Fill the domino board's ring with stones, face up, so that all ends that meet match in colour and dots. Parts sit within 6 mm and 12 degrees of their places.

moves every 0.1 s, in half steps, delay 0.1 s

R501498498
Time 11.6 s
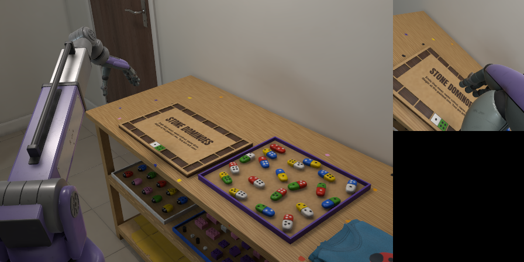C530 R422653607500600500574500567093t515490622i521603619m504605623r487605619l472601598e404609561

hold
Ri501500500r500493502l500498501
Ri502500500m501500500r500464501l501481507
Rm502500500r501442485l504457503
Rm502500500r503439464l509440482
Ri501500500r504461462l509452467
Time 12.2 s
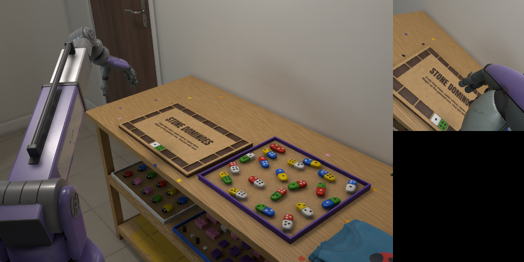C530 R422653607500600500574500567093t515490622i523603619m504605623r487583623l472591603e404609561

Rr503484472l507474470
Rr501497489l503492483
Rr500499495
R503496495t500504500i500497501m500496500r500499497
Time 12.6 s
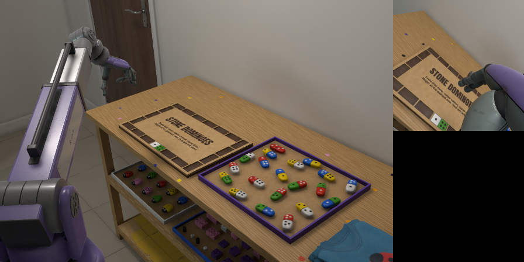C530 R422653607500600500574500567093t515490622i524603619m506605623r491532581l481533573e404609561

R507492493500502500500t500507500i500494502m500493500
R523478484500508500500t500510500i500491503m500490500
R542464470500514500500t500511500i500492502m500489500
R567450454500520500500t500511500i500491502m500489500r500500499
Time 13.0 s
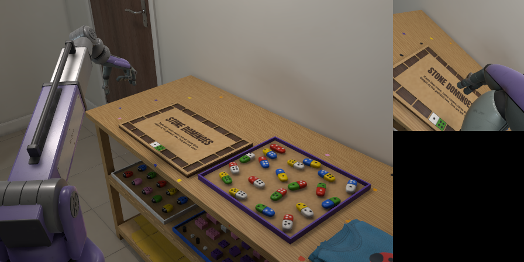C530 R424652606500600500576500565086t515497622i524598621m506598623r491532579l482532571e406608560

R592444439500528500500t500511500i500491501m500489500
R608442428500534500500t500509500i500491501m500495500
R615442423500536500500m500495500
R617442422500538500500t500499500i500496500
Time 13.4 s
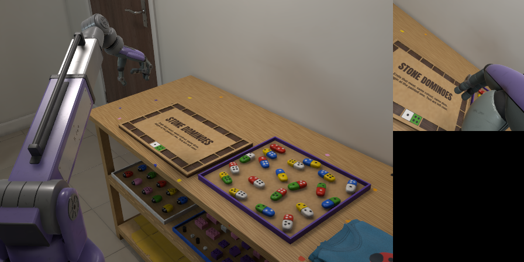C530 R439642596500600500585500553064t515508622i524588623m506586623r491532579l482532571e418599553

R618442421498538499500t500499500i500498500
R620444419498538499500t500501500
R618448421498538499500t500503500i500499500m500497500r500500499l501500500
R621460420499538497500t500513498i499493500m500492499r500499496l501500497
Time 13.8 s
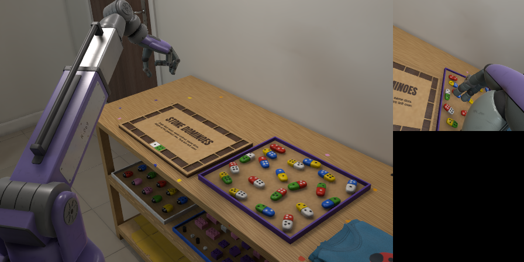C530 R466629578499600500597501525057t515511622i524582623m506583623r491532579l482532571e435589545

R620476422499538497500t500502500i500499500m500499500r500500499l501500500
R616488424498536499500t500498500i500502500m500502500
R613494424498536499500r500500501
R598498433498530499500l500501501
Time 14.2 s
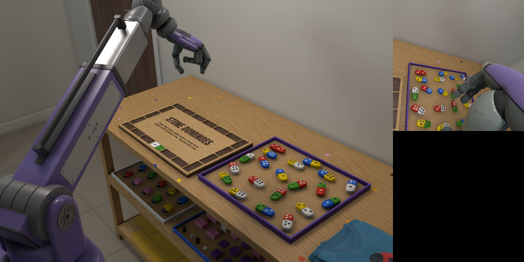C530 R488624564499600501600501502047t515518622i523579623m506579623r491531577l482532569e454584538

R577498446498524499500
R552498465499516497500
R528498480499510497500
R511500491
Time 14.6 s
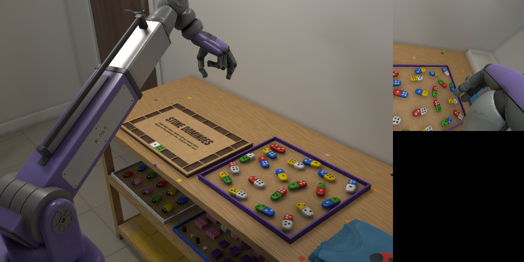C530 R507624551499600500598501481054t515513622i524582623m506582623r491531579l482532570e467584533

hold
R501498498
hold
hold
hold
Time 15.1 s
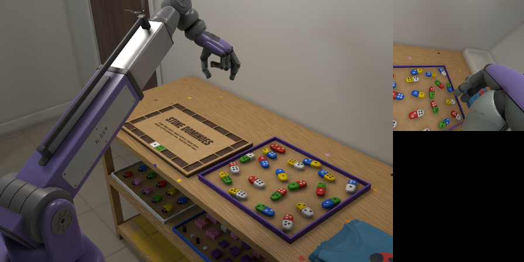C530 R509624551500600500598500479054t515513622i524582623m506582623r491531579l482533570e469584533

hold
R501498496
R499496494
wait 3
R501494498
R501484498e502484501
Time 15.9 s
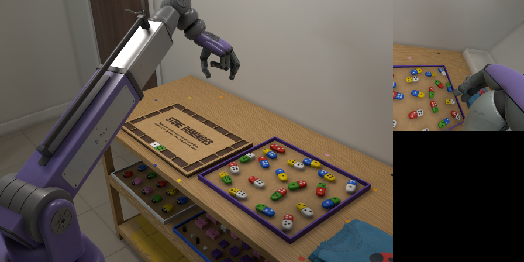C530 R508623550500600500598500479054t515513622i524582623m506582623r491531579l482533570e468584533

R501468496e501470498
R501454496e501456498
R499446497e502448501
R499440497e502442501
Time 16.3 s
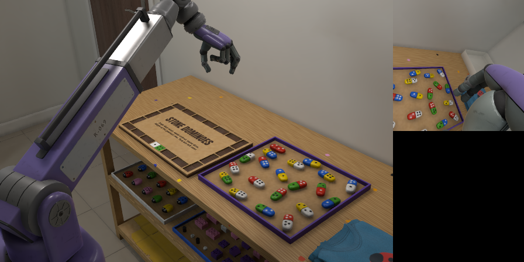C530 R509618550500600500598500479054t515513622i524582623m506582623r491531579l482533570e469578533

R499444497e502446501
R502448497e502450501
R501454498e502454501
R499454497e500456500
